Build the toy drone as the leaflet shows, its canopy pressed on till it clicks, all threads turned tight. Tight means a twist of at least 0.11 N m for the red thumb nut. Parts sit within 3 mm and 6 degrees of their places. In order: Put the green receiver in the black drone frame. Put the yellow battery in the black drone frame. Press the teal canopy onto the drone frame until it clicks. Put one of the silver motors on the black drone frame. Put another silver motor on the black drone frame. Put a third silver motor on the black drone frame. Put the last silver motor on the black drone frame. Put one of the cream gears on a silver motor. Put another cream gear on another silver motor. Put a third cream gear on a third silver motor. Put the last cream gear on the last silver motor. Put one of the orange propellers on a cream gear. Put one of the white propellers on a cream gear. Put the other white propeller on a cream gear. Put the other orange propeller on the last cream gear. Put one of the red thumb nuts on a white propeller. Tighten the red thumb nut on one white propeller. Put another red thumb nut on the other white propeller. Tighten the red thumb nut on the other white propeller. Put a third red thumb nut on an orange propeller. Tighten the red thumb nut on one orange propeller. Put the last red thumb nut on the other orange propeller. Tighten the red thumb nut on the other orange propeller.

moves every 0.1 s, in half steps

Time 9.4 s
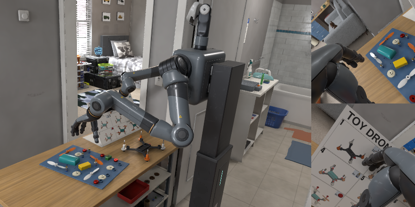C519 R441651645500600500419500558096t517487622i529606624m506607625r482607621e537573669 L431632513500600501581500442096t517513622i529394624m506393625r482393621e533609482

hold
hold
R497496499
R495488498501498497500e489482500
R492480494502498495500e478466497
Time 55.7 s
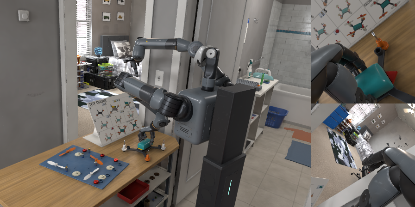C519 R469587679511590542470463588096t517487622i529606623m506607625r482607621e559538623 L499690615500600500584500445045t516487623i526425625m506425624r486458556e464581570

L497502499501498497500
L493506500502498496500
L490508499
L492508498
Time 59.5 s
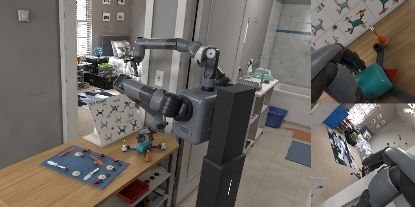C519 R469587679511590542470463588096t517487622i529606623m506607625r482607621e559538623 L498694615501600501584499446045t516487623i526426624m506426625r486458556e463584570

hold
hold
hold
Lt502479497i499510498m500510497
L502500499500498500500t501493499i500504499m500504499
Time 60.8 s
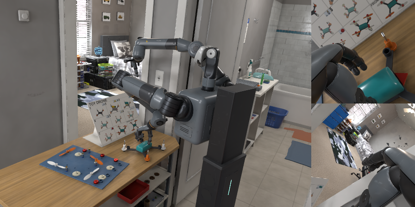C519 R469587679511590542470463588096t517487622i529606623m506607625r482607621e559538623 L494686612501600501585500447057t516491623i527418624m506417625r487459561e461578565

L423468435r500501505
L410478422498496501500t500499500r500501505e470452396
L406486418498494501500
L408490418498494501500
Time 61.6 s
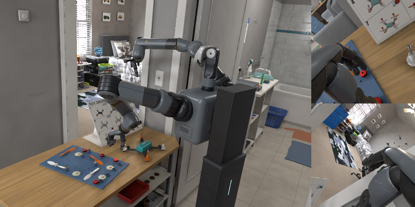C519 R469587679511590542470463588096t517487622i529606623m506607625r482607621e559538623 L455681577501600500588499452056t516490623i527417624m506417625r487460567e455571507

L405508413499494503500e548530373
L408512418499494503500e546518405
L420516430498496501500
L435522442500496500500
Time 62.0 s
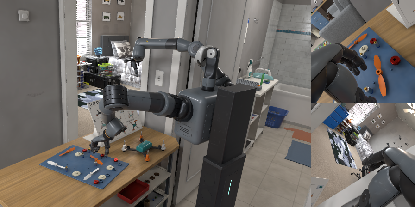C519 R469587679511590542470463588096t517487622i529606623m506607625r482607621e559538623 L438684562500600500589500455056t516490623i527417624m506417625r487460567e464576486

L458528463500498500500
L479530482
L492520495
hold
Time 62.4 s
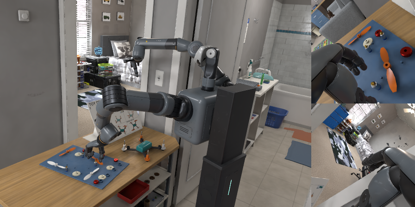C519 R469587679511590542470463588096t517487622i529606623m506607625r482607621e559538623 L431690557500600500590500456056t516490623i527417624m506417625r487460567e464576486

hold
hold
Lt500497500i500503500m500503500
Lt500491500i499509500m500509500
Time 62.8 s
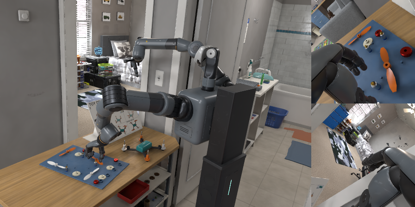C519 R469587679511590542470463588096t517487622i529606623m506607625r482607621e559538623 L432690557500600500590500456053t516489623i527419624m506418625r487460567e463576486

Lt500488500i499512500m500512500
Lt500488500i499511500m500512500
Lt500492500i500505500m500505500
Lt500498500i500503500m500503500
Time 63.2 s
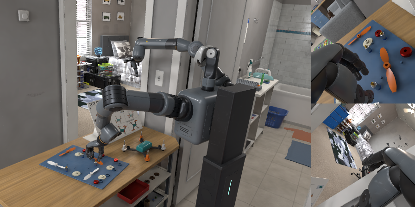C519 R469587679511590542470463588096t517487622i529606623m506607625r482607621e559538623 L432690557500600500590500456029t516476623i526431624m506430625r487460567e463576486

Lt500498500
Lt501496499i500503500m500504499r500500499
Lt500499500i500501500m500501500r500499500
L502508503t501495499i500503499m500503499
L503516508t500501500i500499500m500499500r500500501
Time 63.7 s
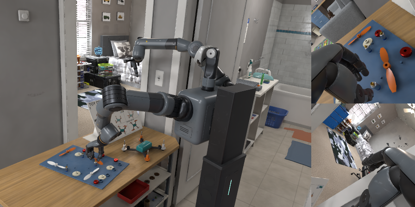C519 R469587679511590542470463588096t517487622i529606623m506607625r482607621e559538623 L432690557500600500590500456024t517474623i525433624m506433624r487459566e463577487

L504518510500498500500
L503520508t500502501
L502518503
L501516502
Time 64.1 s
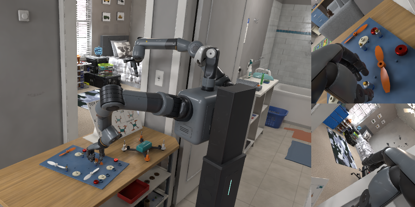C519 R469587679511590542470463588096t517487622i529606623m506607625r482607621e559538623 L432695559500600500590500457026t517475624i525432624m506432624r487460567e460578491

L500512500
L500508500
L500504500
hold
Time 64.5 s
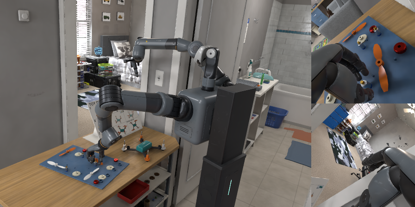C519 R469587679511590542470463588096t517487622i529606623m506607625r482607621e559538623 L432697559500600500590500457026t517474624i525432624m506432624r487460567e459579493

hold
Lt500496500i500502500m500502500
Lt500494500i500504500m500504500
Lt500494500i500504500m500504500
Lt500495500i500504500m500505500
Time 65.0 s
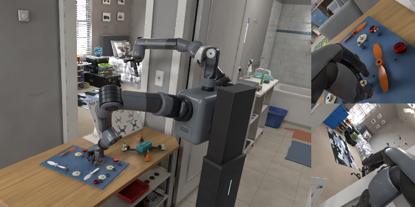C519 R469587679511590542470463588096t517487622i529606623m506607625r482607621e559538623 L432697559500600500590500457018t517470624i525435624m506435624r487460567e459579493

Lt500495500i500504500m500505500
Lt500495500i500504500m500505500
Lt500495500i500505500m500505500
Lt500499500i500505500m500500501
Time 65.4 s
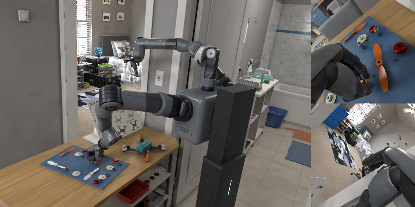C519 R469587679511590542470463588096t517487622i529606623m506607625r482607621e559538623 L432697559500600500590500457008t517465624i525440625m506440625r487460567e459579493

Li500505500m500499500
Lt500498499i500502500m500502499
Lt500493498i500501499m500504498r500500499
Lt501489497i500502499m500506498r500500497
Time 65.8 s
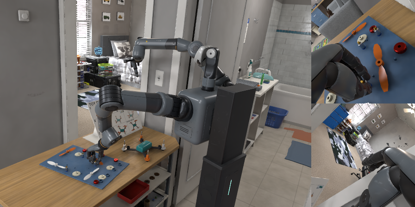C519 R469587679511590542470463588096t517487622i529606623m506607625r482607621e559538623 L432697559500600500590500457007t517465624i524443625m506441625r487460567e459579493

L502496499t501490497
L502484499t501492498i500503499r500500497
L504468502r500500497
L521456515r500500497
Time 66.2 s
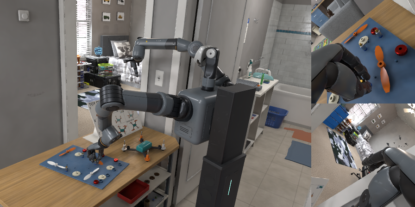C519 R469587679511590542470463588096t517487622i529606623m506607625r482607621e559538623 L433693559500600500590500457005t517463624i524443624m506441625r487460563e460578490

L540452529
L565456547t500491497i500503499m500506498r500500497
L582464559t500490497i500504499
L593472562500500500500t500489496m500507497r500499497
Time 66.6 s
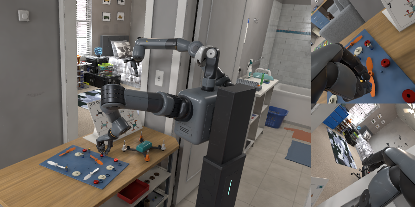C519 R469587679511590542470463588096t517487622i529606623m506607625r482607621e559538623 L446683568500600500590500457005t517463624i524443624m506441625r487460560e460576491

L599478560
L603486555t501490497r500499498
L607490551i500504498r500499498e461510600
L612494543502500499500e469514619
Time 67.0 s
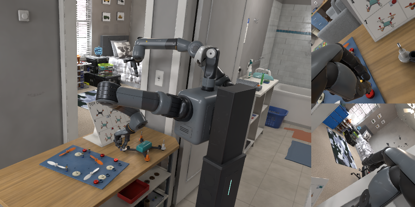C519 R469587679511590542470463588096t517487622i529606623m506607625r482607621e559538623 L468680580500600500590500457004t517463624i524443624m506441625r487458557e452578508

L613500537e477526628
L615506532e487548629
L612510524e500560628
L599518518e511562616
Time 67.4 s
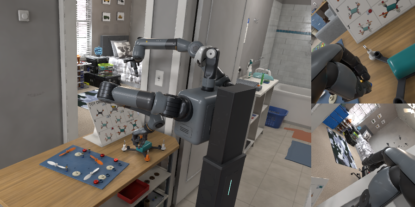C519 R469587679511590542470463588096t517487622i529606623m506607625r482607621e559538623 L493680587500600500590500457004t517463624i524443624m506441625r487458556e449587537

Re500498500 L580526514e519558594
L549530507e514544560
L520532502
L505522497
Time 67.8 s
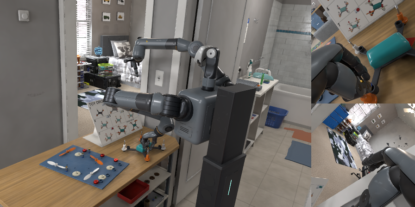C519 R469587679511590542470463588096t517487622i529606623m506607625r482607621e559538623 L504686588500600500590500457004t517463624i524443624m506441625r487458556e453598552

L500506500
hold
hold
L499502498
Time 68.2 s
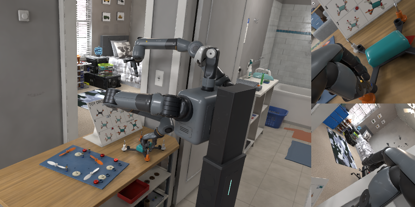C519 R469587679511590542470463588096t517487622i529606623m506607625r482607621e559538623 L504687588500600500590500456004t517463624i524443624m506441625r487458556e453598552

L495506496502502499500
L493508497
L493510497500500500500
L494510499
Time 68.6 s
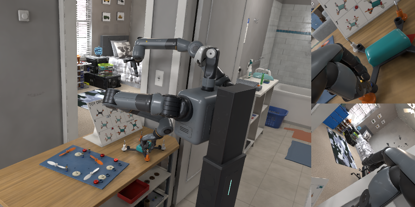C519 R469587679511590542470463588096t517487622i529606623m506607625r482607621e559538623 L503689588500600500590500456004t517463624i524443624m506441625r487458556e452599550

L496508498
L497508499
L500510500
L503510501
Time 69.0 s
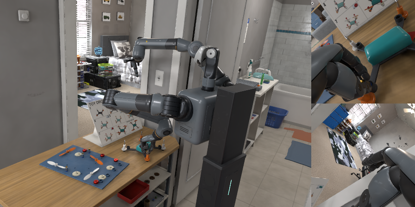C519 R469587679511590542470463588096t517487622i529606623m506607625r482607621e559538623 L502691588500600500590500456004t517463624i524443624m506441625r487458556e452600550

L503508501
L503508501
L500506500
hold
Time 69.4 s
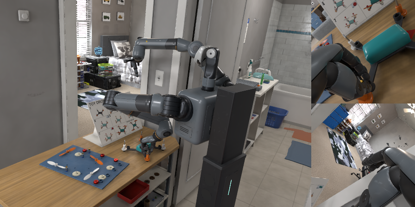C519 R469587679511590542470463588096t517487622i529606623m506607625r482607621e559538623 L503692588500600500590500456004t517463624i524443624m506441625r487458556e453601551

L502504499
hold
hold
Lt500495499i500501500m500503499
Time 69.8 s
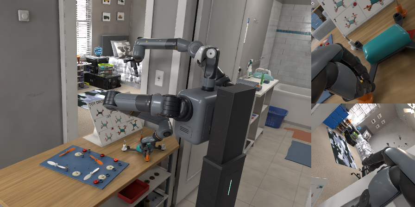C519 R469587679511590542470463588096t517487622i529606623m506607625r482607621e559538623 L503693588500600500590500456004t517463624i524443624m506441624r487458556e453601551

Lt500499500i500500501m500501500
Lt500501500i500499500m500499500
L500502500t500501500i500498500m500498500
L500500500t500502499i500497499m500497500
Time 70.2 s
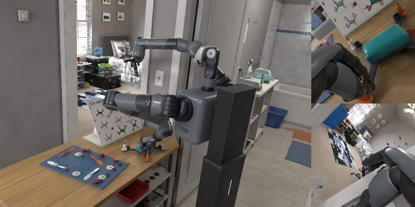C519 R469587679511590542470463588096t517487622i529606623m506607625r482607621e559538623 L503693588500600500590500456007t517465624i524442624m506440624r487458556e453601551

L500492500t500502499i500496500m500496500
L502476499t500510499i501490500m500490500r500501504
L497460499t500509500i501492501m500493500r500501505
L477446498500496500500m500496500r500501505
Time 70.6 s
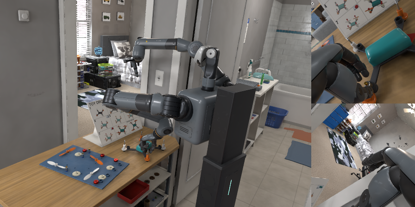C519 R469587679511590542470463588096t517487622i529606623m506607625r482607621e559538623 L502688588500600500590500456023t517473623i525434624m506432624r487459559e452597550

L454442494500492500500t500502500r500501506
L420454489500486500500r500501505
L393468487500478500500r500500504
L382480485500474500500
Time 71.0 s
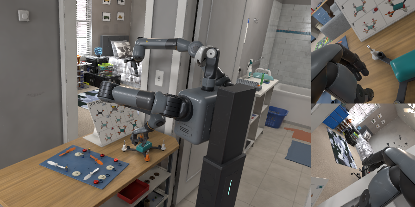C519 R469587679511590542470463588096t517487622i529606623m506607625r482607621e559538623 L486678586500600500594500466026t517474623i525432625m506432624r487460566e449584532

L379490484500474500500
L379496484500472500500
L379498484500472500500
L379500484500472500500
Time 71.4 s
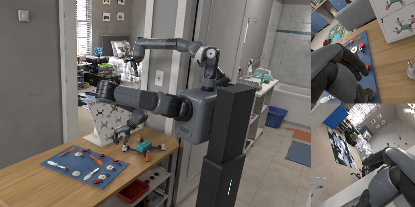C519 R469587679511590542470463588096t517487622i529606623m506607625r482607621e559538623 L460677583500600500599500487026t517475623i525432625m506432624r487459566e451579513

L380504486500472500500
L382508485500472500500
L382512485498474501500
L383516486499474503500
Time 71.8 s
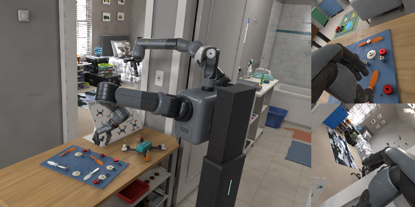C519 R469587679511590542470463588096t517487622i529606623m506607625r482607621e559538623 L433679579501600500600499508026t517475623i525432625m506432624r487459566e452580509

L387520486501476502500e494508520
L403524488501480502500e492514521
L422528492501486502500e492518521
L456536494501492502500
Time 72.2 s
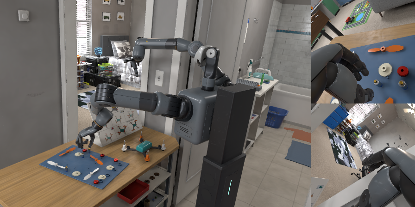C519 R469587679511590542470463588096t517487622i529606623m506607625r482607621e559538623 L411685577500600500597500523026t517475623i525432625m506432624r487459566e450583513

L485534498
L497522499
hold
L502500499500500500500
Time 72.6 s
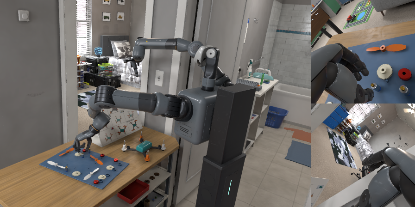C519 R469587679511590542470463588096t517487622i529606623m506607625r482607621e559538623 L409690577500600500597500524026t517475623i525432625m506432624r487459566e450585515

hold
L500500500
L500508504
L500516507
L499520506
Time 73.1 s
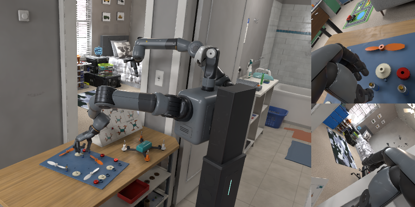C519 R469587679511590542470463588096t517487622i529606623m506607625r482607621e559538623 L409692577500600500597500524026t517475623i525432625m506432624r487459566e449586517

L500522504
L499520503
L501518502
L500514500
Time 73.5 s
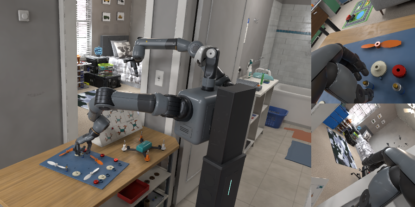C519 R469587679511590542470463588096t517487622i529606623m506607625r482607621e559538623 L409696578500600500597500525026t517475623i525432625m506432624r487459566e449589519

L500508500
L500504500
hold
hold
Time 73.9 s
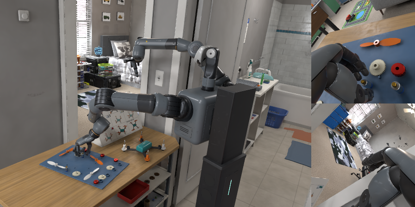C519 R469587679511590542470463588096t517487622i529606623m506607625r482607621e559538623 L409698578500600500597500525026t517475623i525432625m506432624r487459566e449590520

hold
Lt500496500i500505500m500504500
hold
Li499506500m500504500
Lt500497500i499506500m500504500
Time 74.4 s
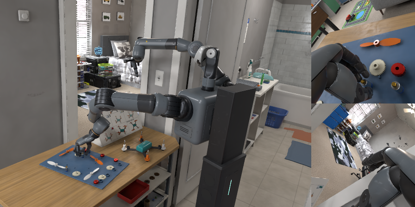C519 R469587679511590542470463588096t517487622i529606623m506607625r482607621e559538623 L409698578500600500597500525017t517471623i525438625m506436624r487459566e449590520

Lt500497500i499506500m500504500
Lt500497500i499506499m500504500
Lt500497500i499506499m500504500
Lt500497500i499505500m500504500
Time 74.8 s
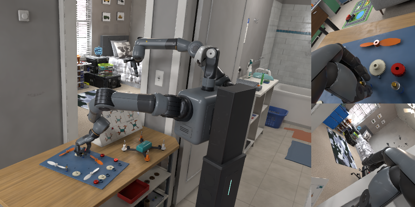C519 R469587679511590542470463588096t517487622i529606623m506607625r482607621e559538623 L409698578500600500597500525008t517468623i524445624m506441624r487459566e449590520

Lt500496500i500504500m500505500
Lt499500500i500499500m500501500
Lt500496499i500501499m500501499
Lt501492497i500503498m500502498r500500497
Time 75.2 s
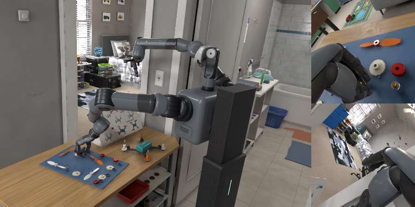C519 R469587679511590542470463588096t517487622i529606623m506607625r482607621e559538623 L409697578500600500597500525006t517467623i524446624m506442625r487459566e449590520

Lt501493498i500503499
Li500503499m500504498r500500497
L503490501r500500497
L504472502t500494499r500500497
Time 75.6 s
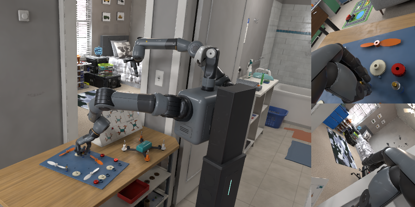C519 R469587679511590542470463588096t517487622i529606623m506607625r482607621e559538623 L409696578500600500597500524004t517466623i524447624m506442624r487459562e449589519

L516458511r500500497
L541454528500498500500r500500497
L564456549500496500500t500493498i500503499m500505498
L585462564500492500500t501492497i500504499r500499498
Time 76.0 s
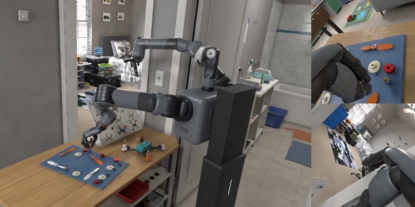C519 R469587679511590542470463588096t517487622i529606623m506607625r482607621e559538623 L420686586500600501596500527004t517465623i524447624m506442624r487459559e449586520

L599470575500490500500t501491497m500506498r500499498e498494565
L603480577499490498500
L603484577499490498500r500499499
L602488575500490500500
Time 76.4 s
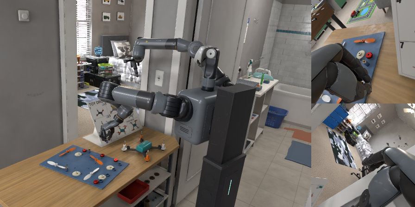C519 R469587679511590542470463588096t517487622i529606623m506607625r482607621e559538623 L442681602500600500594500534003t517465623i524448624m506442624r487458557e449586535

L602490575500490500500
L603492577502490499500
L605496576502490499500
L605500576499490498500
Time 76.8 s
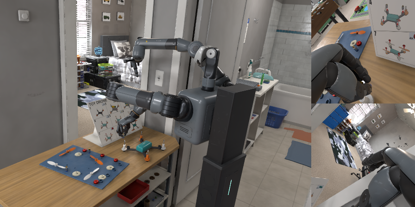C519 R469587679511590542470463588096t517487622i529606623m506607625r482607621e559538623 L464680619500600500591500541003t517465623i524448624m506442624r486458557e454591556

L602504575499490498500
L602508575502492499500
L596512570502492499500
L583518561500494500500
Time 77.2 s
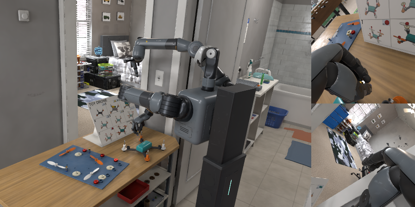C519 R469587679511590542470463588096t517487622i529606623m506607625r482607621e559538623 L486682635500600499588500547003t517465623i524448624m506442624r486458557e467598576

L560526543500496500500
L533532522503498501500
L513528509
hold
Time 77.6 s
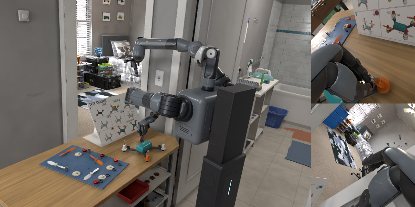C519 R469587679511590542470463588096t517487622i529606623m506607625r482607621e559538623 L492688640500600500587500549003t517465623i524448624m506442624r486458557e476603583

hold
hold
hold
L497500502
L492502503
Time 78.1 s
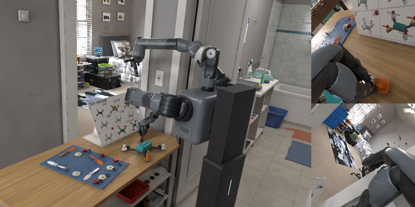C519 R469587679511590542470463588096t517487622i529606623m506607625r482607621e559538623 L492688640500600500587500549003t517465623i524448624m506442624r486458557e476603583

L493506500
L495508496
L497508495
L500508496
